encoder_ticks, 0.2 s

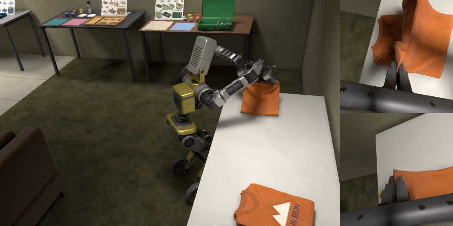R joints 127 17 -125 79 87 -69 100, 621 -153 975, 61 -27 -75, -59 -79 -19, 5. L joints 120 14 -95 97 95 -81 44, 453 -27 975, 42 -8 -90, -59 -78 -20, 5. Torso joints 259. Base. Camera -755 -1734 2133, 26 78 -57, 93 -37 -9
3489,2242,628,2947,3037,1268,3189,5,3413,2203,967,3146,3130,1127,2550,5,259,0,0,2048

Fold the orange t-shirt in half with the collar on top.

3503,2275,613,2976,3031,1264,3201,0,3408,2179,973,3130,3126,1136,2540,0,259,0,0,2071
